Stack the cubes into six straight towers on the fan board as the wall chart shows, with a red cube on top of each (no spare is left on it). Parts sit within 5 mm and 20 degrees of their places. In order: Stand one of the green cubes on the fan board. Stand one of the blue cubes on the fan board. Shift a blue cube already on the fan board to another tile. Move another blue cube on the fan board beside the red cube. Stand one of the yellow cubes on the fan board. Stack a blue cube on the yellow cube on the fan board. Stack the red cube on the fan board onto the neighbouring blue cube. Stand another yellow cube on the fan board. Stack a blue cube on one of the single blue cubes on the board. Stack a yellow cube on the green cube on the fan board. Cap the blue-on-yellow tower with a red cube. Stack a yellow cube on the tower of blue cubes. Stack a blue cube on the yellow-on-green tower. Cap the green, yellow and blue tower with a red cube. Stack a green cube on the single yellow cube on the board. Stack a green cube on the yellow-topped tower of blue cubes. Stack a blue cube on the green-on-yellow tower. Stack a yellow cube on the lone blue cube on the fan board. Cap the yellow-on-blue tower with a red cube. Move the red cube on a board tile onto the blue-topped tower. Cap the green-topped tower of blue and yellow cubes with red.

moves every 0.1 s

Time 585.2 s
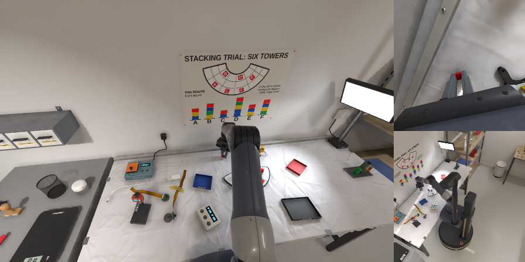C538 R548685415500600500582500443014e542584342 E492538

R518474482500505500500
R527473473500508501500
R532477468499510501500
R535480465499510500500
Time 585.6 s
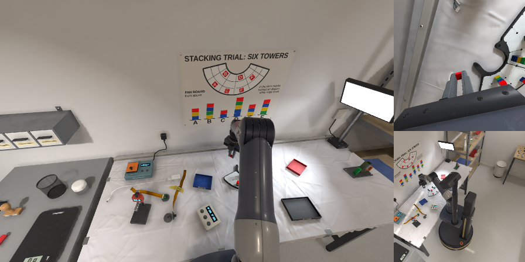C538 R558675405499600500575501434014e548571334 E492538

R535483465500510499500
R536485465500510500500
R536487465499511500500
R534490465499510500500
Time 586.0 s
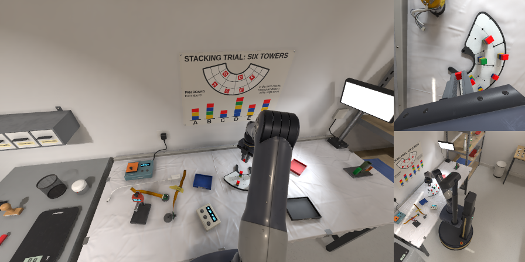C538 R573669390499600500564501423014e555560324 E492538

R531493469500509500500
R522495478500507500500
R514497485
R506499493499502499500
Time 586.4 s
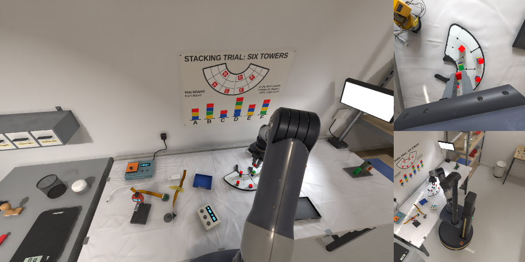C538 R583666380499600500556501417014e560555318 E492538

hold
R500500500500500500500
R500499499
R500499499
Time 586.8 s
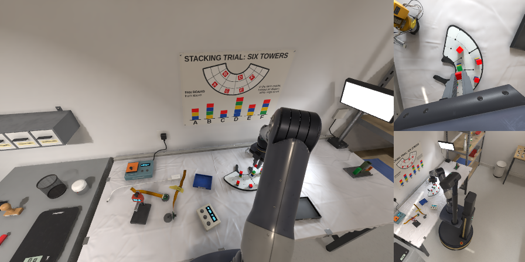C538 R584667379500600500555500416014e560555318 E492538

hold
hold
R499506499
R499513499
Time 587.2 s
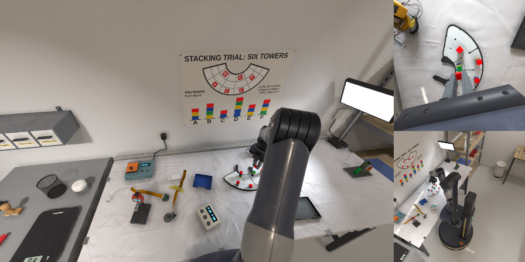C538 R584668379500600500555500416014e560556319 E492538

R499519499
R499519499
R499515499
R500509499
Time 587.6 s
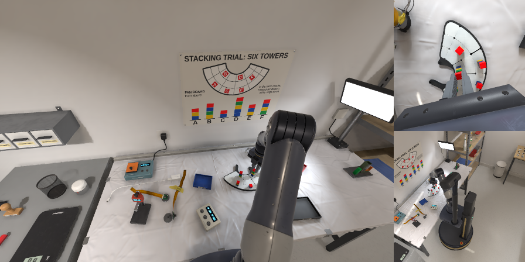C538 R583676379500600500555500416014e561559322 E492538

R500504499
R500503499
hold
R500500499500500500514
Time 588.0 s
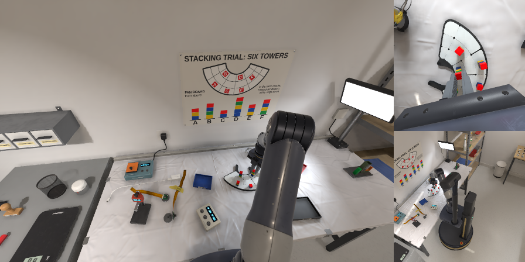C538 R583677379500600500555500416015e561560322 E492538

hold
hold
hold
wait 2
R500493500
